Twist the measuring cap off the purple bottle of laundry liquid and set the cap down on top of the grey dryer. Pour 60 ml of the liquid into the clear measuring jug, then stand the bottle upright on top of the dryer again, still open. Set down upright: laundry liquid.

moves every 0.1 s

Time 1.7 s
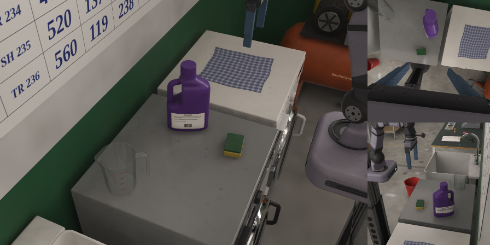C541 R552652533500600500541500591128e603593477

hold
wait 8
R492505502500501501500
R483510505501502502496
R473515509502504502500
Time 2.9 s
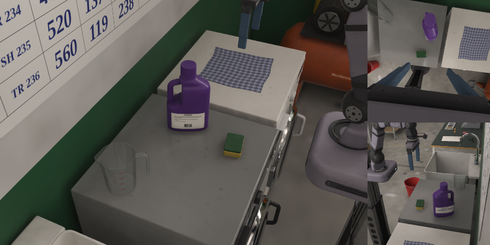C541 R547655534498600501543500590124e602594479

R466519511502505502496
R461522512502505503500
R459524513502505504496
R458525514502505505500
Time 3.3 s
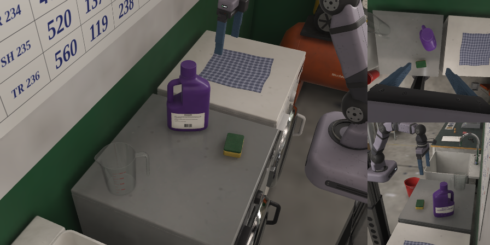C541 R530665540494600504551499586116e592599485

R457525514502505505497
R458524514503506505500
R459523513503506504500
R464520511502505504500
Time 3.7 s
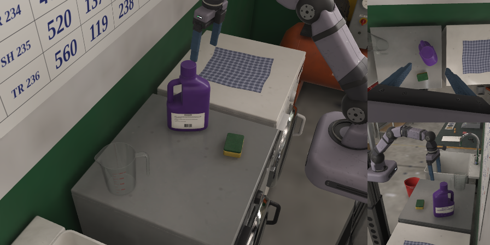C541 R512675545489599508558500582113e580608491

R470516510502504504497
R479511508
R487507505501501502500
R494504502501501501500
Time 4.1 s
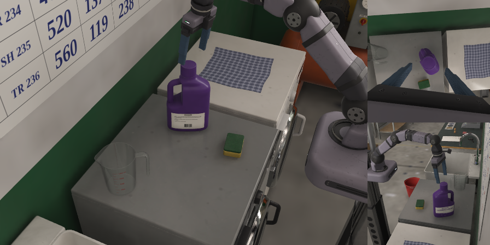C541 R504680548486599510560500580110e574615495

hold
hold
R500499500
hold
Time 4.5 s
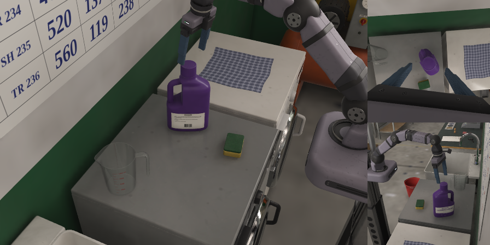C541 R504680548486598511561500579110e574615495

hold
hold
hold
hold
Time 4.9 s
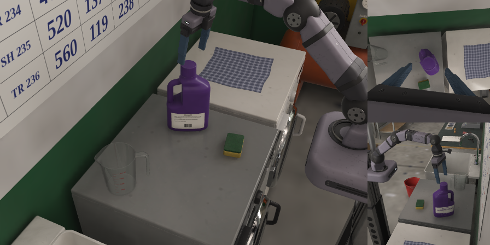C541 R504680548486598511561500579110e574615495

hold
hold
hold
hold
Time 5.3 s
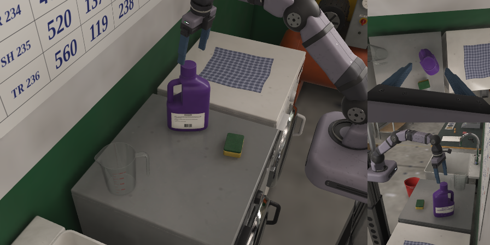C541 R504680548486598511561500579110e574615495

hold
hold
hold
hold
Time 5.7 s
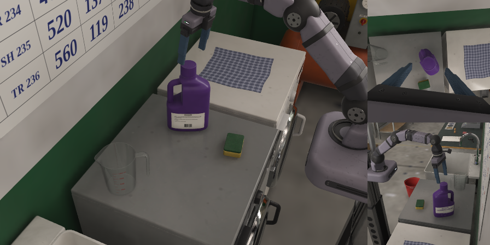C541 R504680548486598511561500579110e574615495

hold
hold
hold
hold
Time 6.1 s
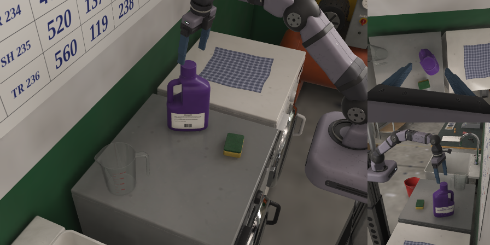C541 R504680548486598511561500579110e574615495

hold
hold
hold
R500502500500500500489
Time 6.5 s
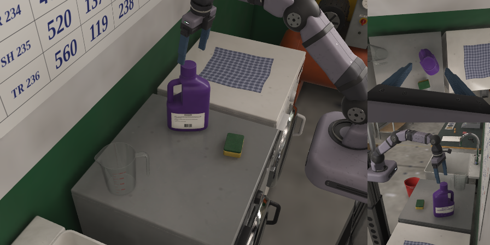C541 R504680548486598511561500579108e574615495

R498509501
R497518502500500500486
R496525503
R496527503
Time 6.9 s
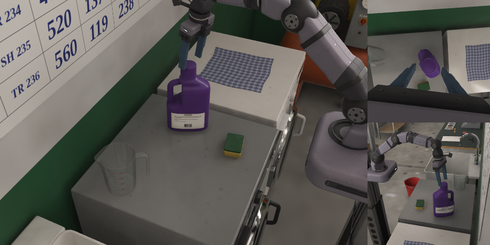C541 R502688549486599511561500580085e573616495

R497525502
R497520502
R497517502
R498514502
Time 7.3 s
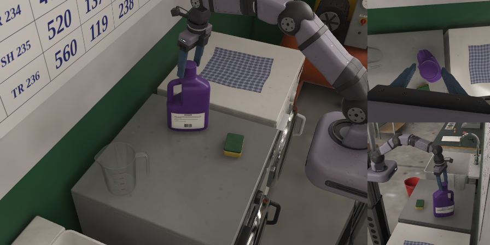C541 R501697550486599511561500580085e571619497

R499508501
hold
hold
hold
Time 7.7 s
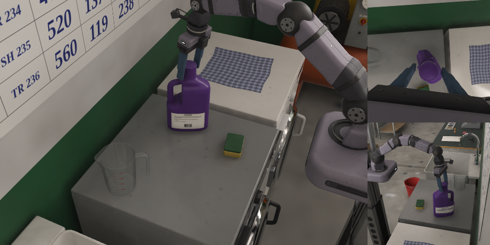C541 R501698550486598511561500580085e571619497

hold
hold
hold
R500500500500500500460
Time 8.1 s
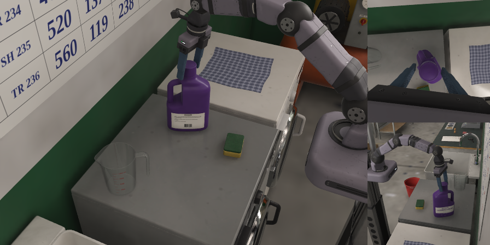C541 R501698550486598511561500580071e571619497

R500500500500500500460
R500500500500500500460
R500500500500500500490
R500500500500500500490
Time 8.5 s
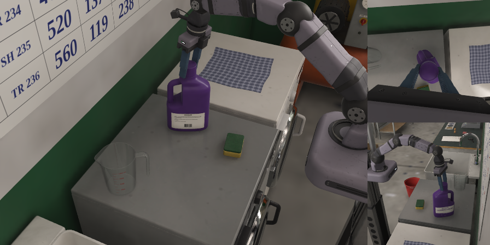C541 R501698550486598511561500580057e571619497

R500500500500500500490
hold
hold
hold
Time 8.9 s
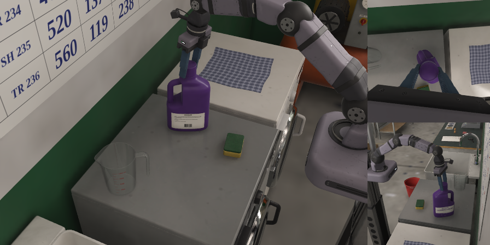C541 R501698550486598511561500580057e571619497

hold
hold
hold
hold
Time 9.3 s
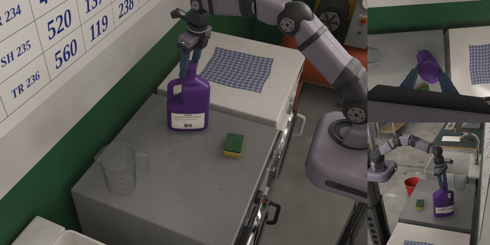C541 R501698550486598511561500580057e571619497

R500493500
R500487500
R500479500
R501471500
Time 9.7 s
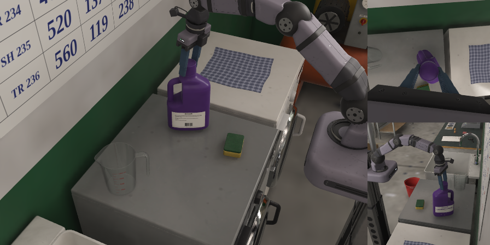C541 R501695551488599510561500579057e571620497

R501472499
R501472499
hold
hold
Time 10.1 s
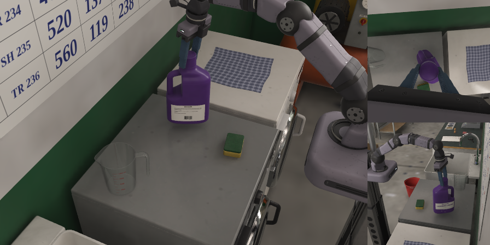C541 R501688551487599510561500579057e571619497

R502494499
hold
hold
hold
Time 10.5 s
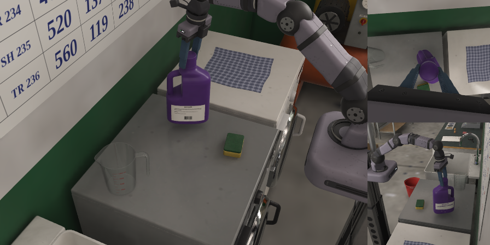C541 R501688551487599510561500579057e571619497

R502492498
R503491498
hold
hold
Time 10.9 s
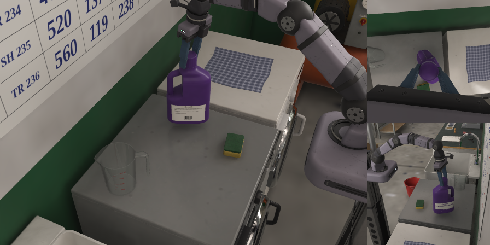C541 R501688550487599510561500580057e571618496

R502492498
hold
R504492498
R513492497500501501500
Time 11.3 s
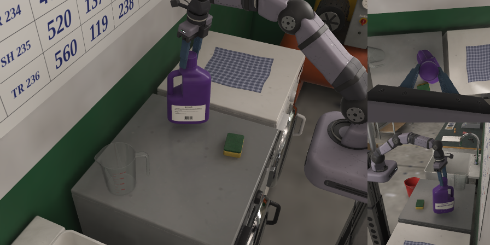C541 R502688550486599510561500579057e572618496

R521495497500502501500
R525502496500502500500
R522508497500502499500
R512511498
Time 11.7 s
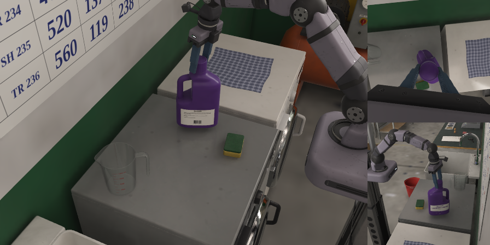C541 R511694549487599510563500578057e578611494

R503509498
R500506498
R501502498
hold
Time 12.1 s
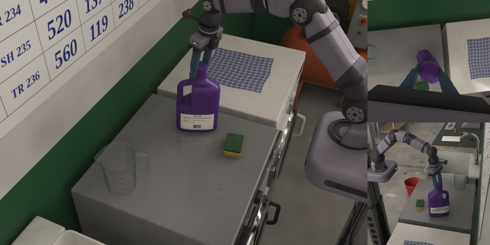C541 R510698549486598511563500578057e578611494

R502496499
hold
hold
hold
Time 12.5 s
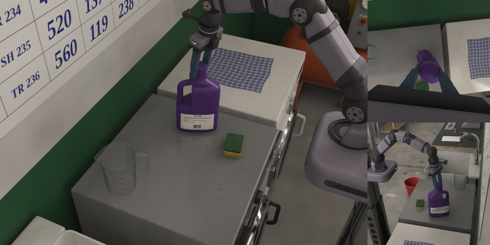C541 R510698549486598511563500578057e578611494

hold
hold
R502500500500500500528
R502498500
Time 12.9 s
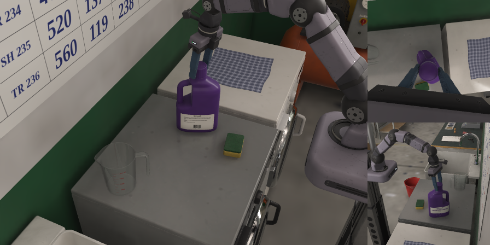C541 R510698549486598511563500578077e578611494

R502498499
hold
hold
hold
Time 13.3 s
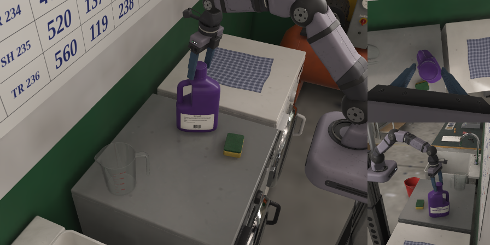C541 R510697549486598511563500578085e578611494

hold
hold
hold
hold
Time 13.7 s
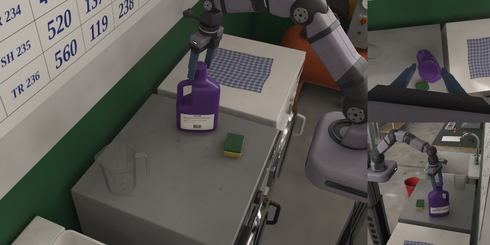C541 R511698549486598511563500578085e578611494

R500501500
R499501501
R499501501
hold
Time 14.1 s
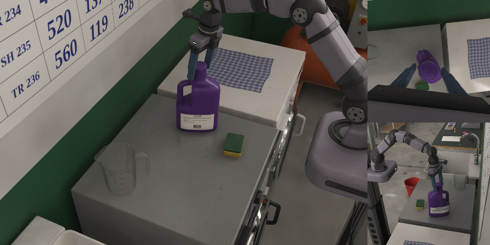C541 R510698549486598511563500578085e577612494

hold
hold
hold
hold
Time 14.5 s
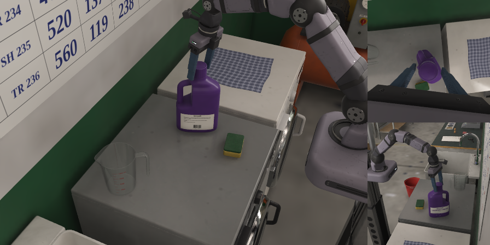C541 R510698549486598511563500578085e577612494

R500499500499509500500
R500498500497519500500
R500498499494529500500
R500498499493537500500
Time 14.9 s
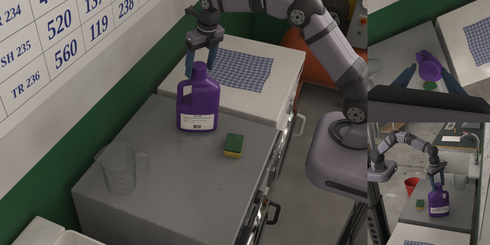C541 R510697549490599509585504552085e576613495

R501497499493543500500
R501497499493545500500
R501497499494546499500
R501498499495547499500
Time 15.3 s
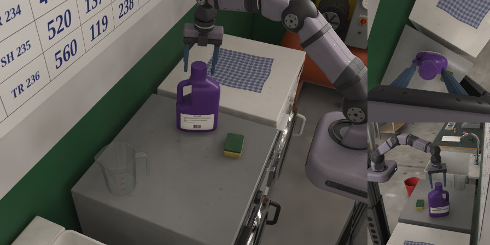C541 R511696549495600504599506485085e573617497

R500499500496547499500
R500500500496548499500
R500501500497549500500
R499502500498549500500
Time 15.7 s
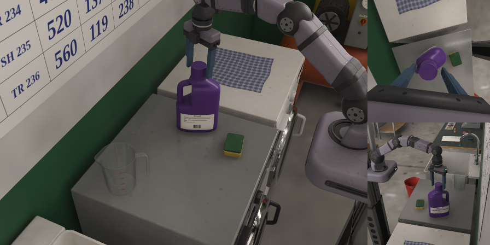C541 R511696549498600502563503422085e571621499

R499502501498548499500
R500502500498546499500
R499502501499541499500
R500502500500536499500
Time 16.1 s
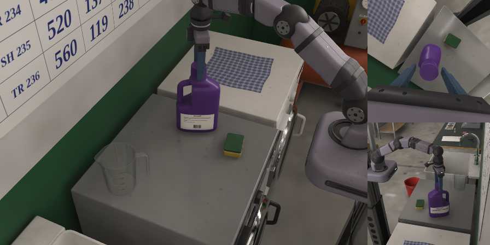C541 R511697549500600500502500400085e570624500

R500502500500526500500
R499500500500516500500
R500500500500508500500
hold
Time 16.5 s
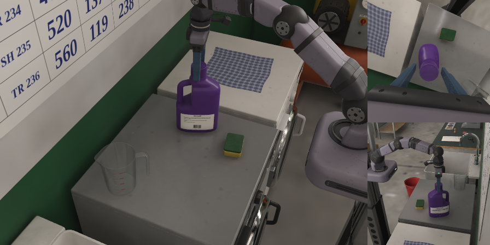C541 R511697549500600500480500402085e570624500

hold
hold
hold
hold
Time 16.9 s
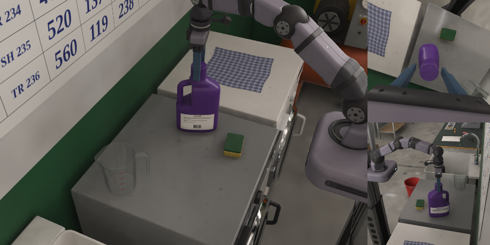C541 R511697549500600500480500402085e570624500

hold
R500500500500500500460
R500500500500500500460
R500500500500500500460
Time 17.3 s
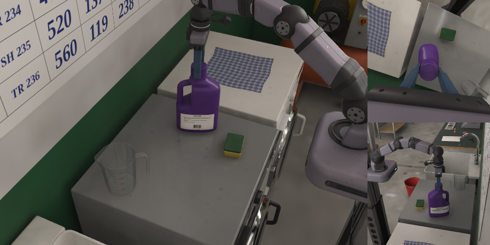C541 R511697549500600500480500402057e570624500

R500500501500500500460
R500500501500500500490
R500500501500500500490
R500500501500500500490
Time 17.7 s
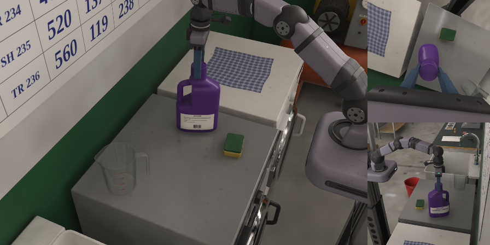C541 R511697549500600500480500402057e570624500

hold
hold
hold
hold
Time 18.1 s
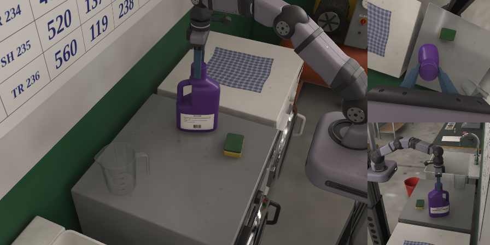C541 R511697549500600500480500402057e570624500

hold
hold
hold
hold
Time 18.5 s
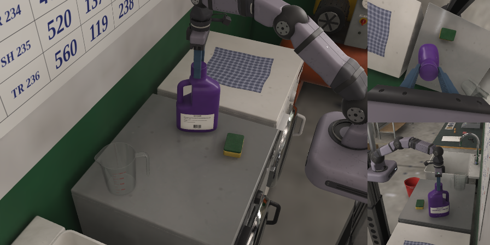C541 R511697549500600500480500402057e570624501

R500505501500506500500
R500509501500512500500
R500514500500515499500
R500518499500515499500
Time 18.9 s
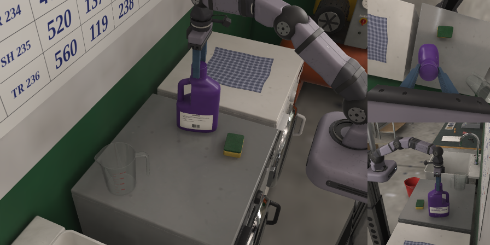C541 R511697549500600500465500407057e569624501

R499519499499509500500
R498519500499504499500
hold
hold
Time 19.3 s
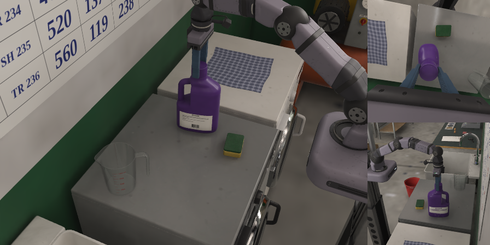C541 R511697549499600501461500408057e569625501

hold
hold
hold
hold
